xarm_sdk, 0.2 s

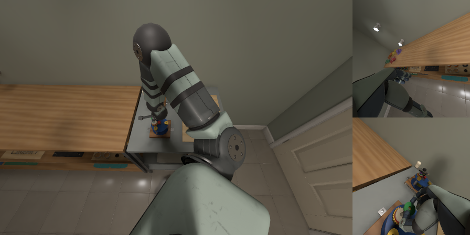R 451 -305 135, 17 21 -96, 68 -74 -4, 12, tips 14 21 90, 14 55 91, 5 36 56, -8 35 50. L 511 278 422, 0 0 -100, -100 0 0, 81, tips 13 10 103, 18 -89 104, 3 -89 105, -11 -90 102. Base. Head -54 55. Camera 97 -58 733, 33 -46 -82, -81 -59 0
right.set_servo_cartesian([451.0, -305.2, 135.1, -177.8, -15.3, 42.1])
right.set_gripper_position(131)
right.move_thumb(14.4, 21.0, 90.3)
right.move_index(14.4, 55.5, 91.4)
right.move_middle(5.3, 36.5, 56.3)
right.move_ring(-8.3, 35.2, 50.0)
left.set_servo_cartesian([511.1, 277.9, 421.9, 179.9, 0.0, -90.0])
left.set_gripper_position(850)
left.move_thumb(12.6, 10.3, 103.3)
left.move_index(17.7, -89.0, 104.3)
left.move_middle(3.4, -89.5, 105.3)
left.move_ring(-10.6, -90.1, 102.1)
base.move(0.0, 0.0, 0.0)
head.move(-54.1, 55.1)

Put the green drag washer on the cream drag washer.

right.set_servo_cartesian([451.2, -305.4, 132.6, -177.5, -15.3, 42.0])
right.set_gripper_position(107)
right.move_thumb(14.1, 22.6, 89.2)
right.move_index(14.6, 52.2, 90.2)
right.move_middle(5.3, 36.4, 56.3)
right.move_ring(-8.2, 35.1, 49.6)
left.set_servo_cartesian([511.1, 277.9, 421.9, 179.8, 0.0, -90.0])
base.move(0.2, 0.1, 0.0)
